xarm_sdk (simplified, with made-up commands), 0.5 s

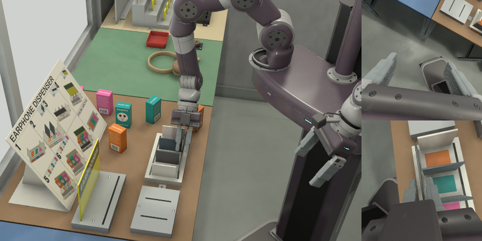R 344 -250 889, 44 42 -79, 70 -72 0, 20. L 328 204 1164, 38 -21 -90, -48 -88 0, 94. Base. Camera 1106 651 1958, -50 -60 -63, -79 61 5
right.set_servo_cartesian([343.5, -250.2, 889.4, 179.9, -37.4, 44.4])
right.set_gripper_position(185)
left.set_servo_cartesian([327.9, 203.9, 1163.7, 179.8, -25.7, -28.7])
left.set_gripper_position(850)
base.move(0.0, 0.0, 0.0)

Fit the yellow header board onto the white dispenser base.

right.set_servo_cartesian([394.4, -271.1, 944.2, 179.7, -38.4, 44.4])
left.set_servo_cartesian([327.0, 203.5, 1164.0, 179.8, -25.8, -28.7])
